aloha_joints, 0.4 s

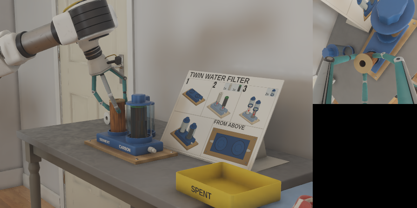R joints 139 63 -121 126 -95 74 66, 512 -237 144, 42 -4 -91, -90 7 -42, 54, tips 0 -32 199, 30 17 199, -29 17 199. Torso joints 249. Camera -491 -1642 444, 64 75 -17, 76 -65 -1
[2.426, 1.105, -2.116, 2.197, -1.659, 1.298, 1.147, 0.31, 0.000, -0.032, 0.199, 0.030, 0.017, 0.199, -0.029, 0.017, 0.199, 0.249]

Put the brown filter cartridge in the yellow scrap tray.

[2.425, 1.106, -2.116, 2.195, -1.656, 1.298, 1.143, 0.20, 0.000, 0.002, 0.188, -0.012, -0.007, 0.182, 0.012, -0.007, 0.182, 0.249]
